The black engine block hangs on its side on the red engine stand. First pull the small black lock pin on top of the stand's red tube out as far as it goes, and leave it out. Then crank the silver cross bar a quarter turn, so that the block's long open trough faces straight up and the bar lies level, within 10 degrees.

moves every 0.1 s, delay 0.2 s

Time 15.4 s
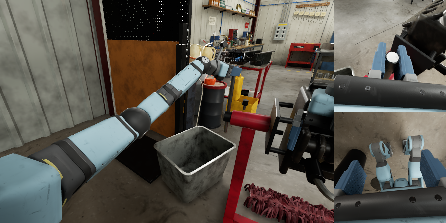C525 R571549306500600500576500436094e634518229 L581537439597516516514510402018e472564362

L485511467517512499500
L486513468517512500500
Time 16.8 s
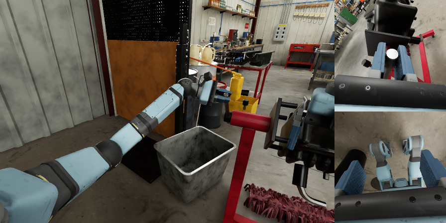C524 R571549306500600500576500436094e634518229 L562557403595516472470576442018e448591358

L495545476522505499500
L497549477522503496500
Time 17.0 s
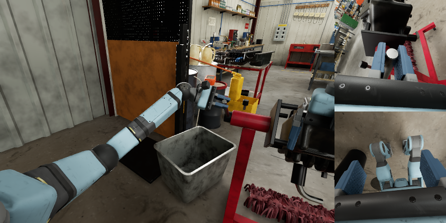C524 R571549306500600500576500436094e634518230 L560563400594520471468583454018e445595357

L498553479522502494500e480529481
L499556482521502494500
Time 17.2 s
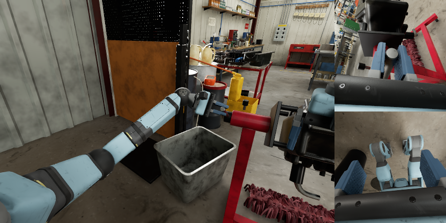C524 R571549306500600500576500436094e635518230 L558569397593522471469589467019e442598355

L501559485520502494500
L502560488519501494500
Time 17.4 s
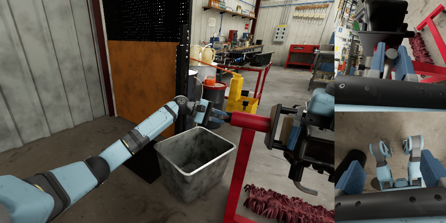C524 R571549306500600500576500436094e635518230 L557576394594520474474594479020e438604352

L504560491518501495500
L505555494516501496500
